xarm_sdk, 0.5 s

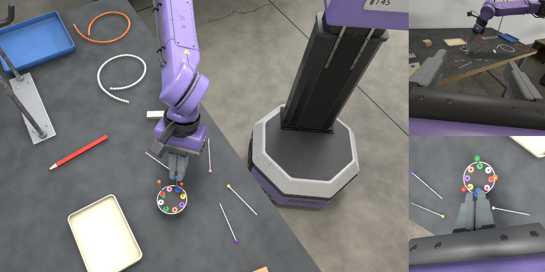R 539 -495 107, 35 -6 -93, -18 -98 0, 6. L 520 26 274, 0 -100 -7, -100 0 -1, 94. Camera 845 -413 785, -51 -4 -86, -10 100 1
right.set_servo_cartesian([538.8, -495.3, 106.8, -179.7, -21.1, -10.7])
right.set_gripper_position(51)
left.set_servo_cartesian([520.0, 25.8, 273.9, -169.5, -85.9, -100.7])
left.set_gripper_position(850)

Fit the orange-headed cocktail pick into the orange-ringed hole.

right.set_servo_cartesian([536.2, -495.1, 111.9, -180.2, -20.9, -10.5])
right.set_gripper_position(187)
left.set_servo_cartesian([520.2, 25.7, 273.9, -169.7, -85.9, -100.4])
